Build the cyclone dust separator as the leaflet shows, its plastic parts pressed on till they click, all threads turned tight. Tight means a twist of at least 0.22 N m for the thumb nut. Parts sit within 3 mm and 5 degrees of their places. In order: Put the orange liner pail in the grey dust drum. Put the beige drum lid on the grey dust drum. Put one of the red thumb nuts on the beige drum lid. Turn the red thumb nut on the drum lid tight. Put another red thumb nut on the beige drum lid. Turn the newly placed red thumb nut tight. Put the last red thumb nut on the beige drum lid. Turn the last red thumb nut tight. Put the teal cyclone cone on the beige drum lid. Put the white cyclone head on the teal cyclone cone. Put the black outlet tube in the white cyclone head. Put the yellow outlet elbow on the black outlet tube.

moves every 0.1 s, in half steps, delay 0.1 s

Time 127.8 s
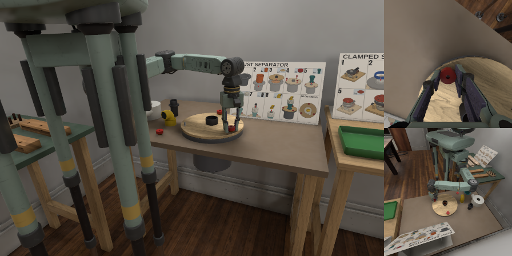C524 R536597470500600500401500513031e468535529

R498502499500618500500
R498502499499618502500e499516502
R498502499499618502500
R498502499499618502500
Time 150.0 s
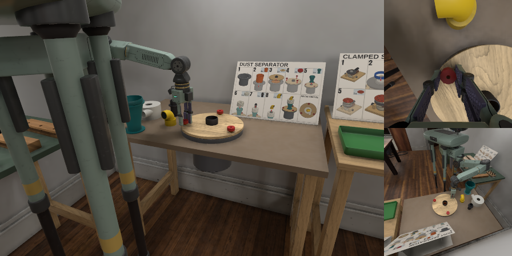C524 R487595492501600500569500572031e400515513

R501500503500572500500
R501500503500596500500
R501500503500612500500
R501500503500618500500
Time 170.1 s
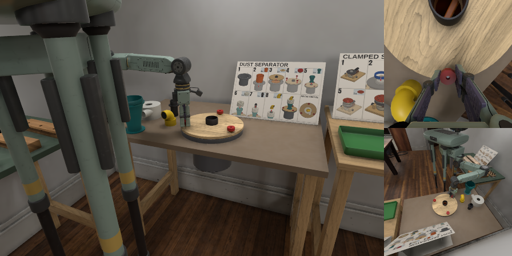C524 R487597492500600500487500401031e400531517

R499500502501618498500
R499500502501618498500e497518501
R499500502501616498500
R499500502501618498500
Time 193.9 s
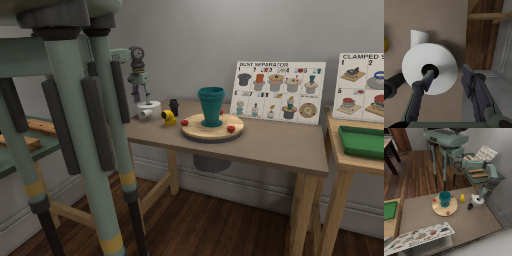C524 R428590556500600500410500544061e355534502

R500528500
R500514500
hold
R500500500
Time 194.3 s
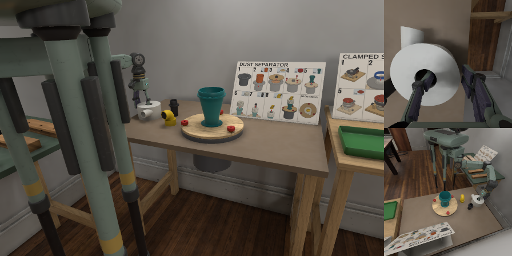C524 R428595556500600500410500544061e355536503

R500498500500500500460
R500498500500500500460
R500500500500500500460
R500500500500500500460
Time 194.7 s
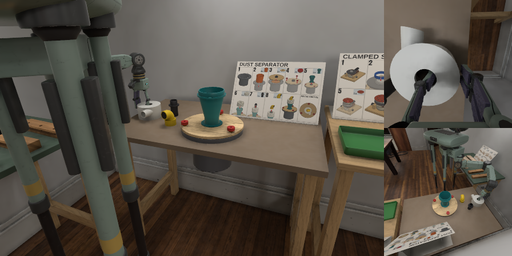C524 R428595556500600500410500544047e355536502

R500500500500500500460
R500500500500500500490
R500500500500500500490
R500500500500500500490
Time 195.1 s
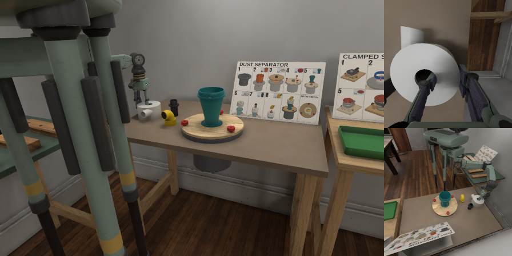C524 R428595556500600500410500544043e355536503

hold
hold
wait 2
R500482500
R500460500501498498500
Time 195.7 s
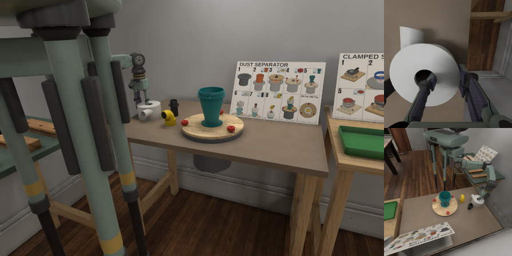C524 R428595556500600500410500544043e355535502

R498430499
R500408500500498500500
R506398495498496499500
R516396490
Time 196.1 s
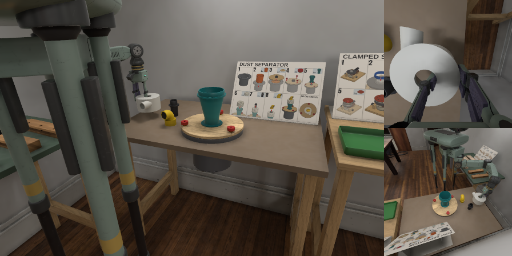C524 R428578556500600500410500543043e356526502

R535404475500496500500
R556418461
R573440450499498502500
R583456444500496500500
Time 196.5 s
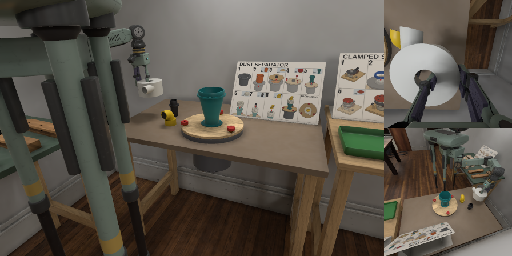C524 R437559549500600501409500541043e363516503

R583466443
R586466439499498497500
R586466441498496499500
R586466439
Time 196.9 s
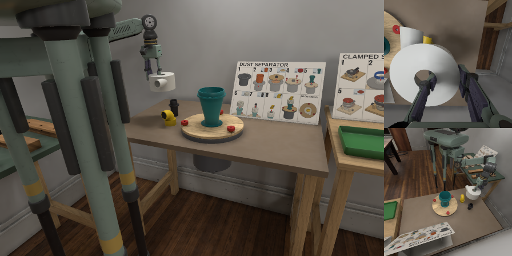C524 R455551536500600500408500538043e375510505

R586468441
R586466439499498497500
R586466439499496497500
R586466439501496498500
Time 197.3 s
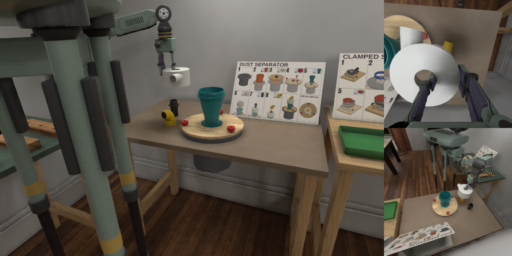C524 R474544523500600500407500536043e390504507

R586468441500496500500e582484501
R588466440e589496503
R586466441501498498500e587492496
R584470441501496498500
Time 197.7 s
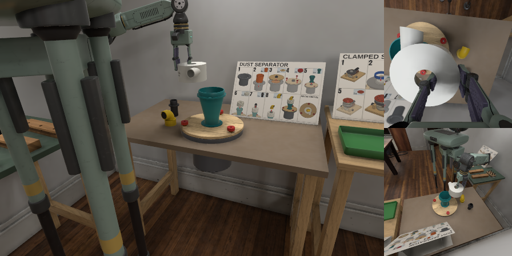C524 R493537510500600500406500534043e409501506

R576492446
R561518459
R534540479
R509548492
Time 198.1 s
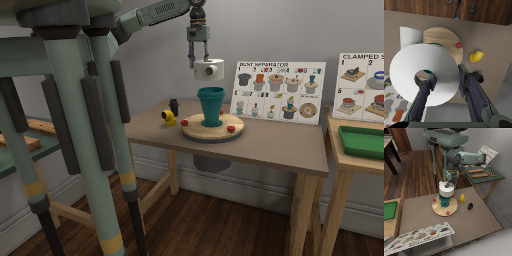C524 R508537499500600500405499532043e422501504

R500540500
R499524502
R498512499
R498504499
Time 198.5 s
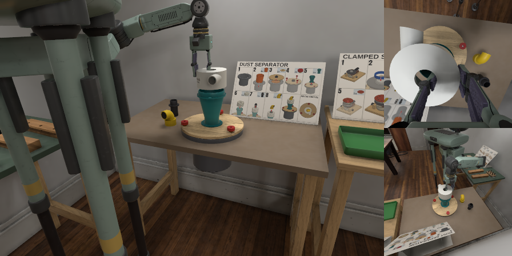C524 R509545499500600500405500532043e421503506

hold
hold
R500500500
R500506500500498500500
R500510500
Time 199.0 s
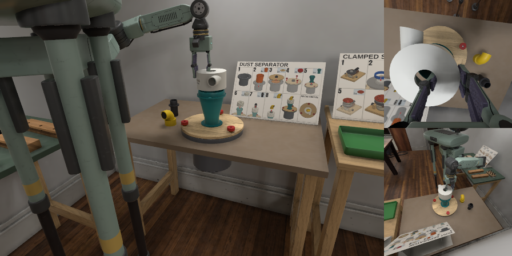C524 R509545499500600500405500532043e420504506

R500510500
R500508500
R500510500
R500510500
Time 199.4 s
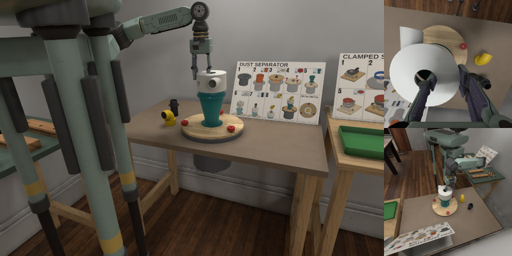C524 R509547499500600500405500532043e420505507

R500510500
R500508500
R500504500
R500502500500500500500
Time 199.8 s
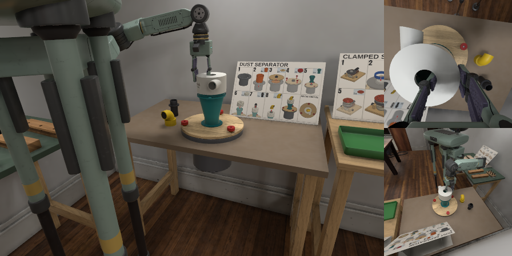C524 R508549499500600500405500532043e420505507

R500502500500500500500
hold
R502502501499500502514
hold
R500500500
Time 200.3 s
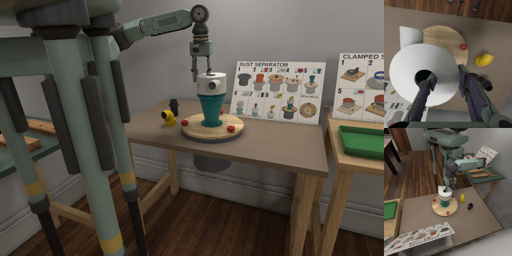C524 R509549499499600500405500532045e421506507

hold
hold
hold
R500492500
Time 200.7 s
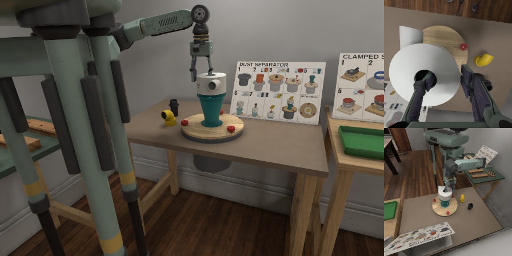C524 R508549499499600500405499532057e420505507

R500476500
R500460500500500500503
R502446501
R518452495500500500511
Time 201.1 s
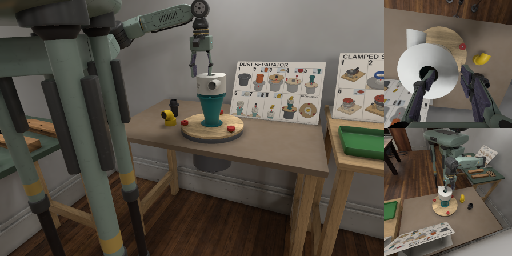C524 R509541499499600500405500532060e421502505

R545472483
R552500481500500500507
R540520486
R518528495
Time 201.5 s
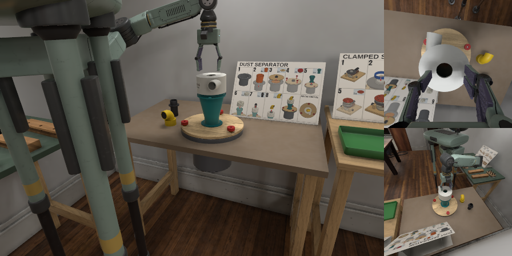C524 R518540496499600499405499532070e431502502

R504526499
R501520498
R500518500
R499518502
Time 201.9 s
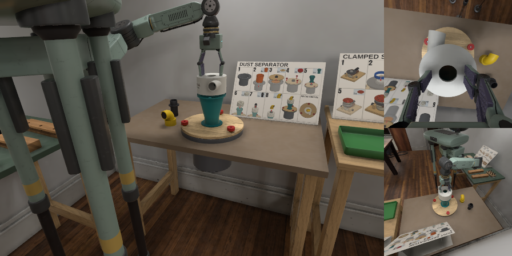C524 R518544495500600500405500532070e431504503

R499520502
R499526502
R499530502500500500497
R499528502500500500496
